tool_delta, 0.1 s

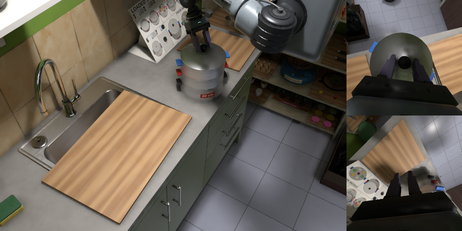R 274 856 1455, 0 100 0, 55 0 -84, 22. L 120 906 1211, 30 84 -46, -84 0 -54, 46. Base. Camera 1138, -1 74 67, 100 1 0

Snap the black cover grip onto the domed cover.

R500500500 L500500500500500500501 B500500500
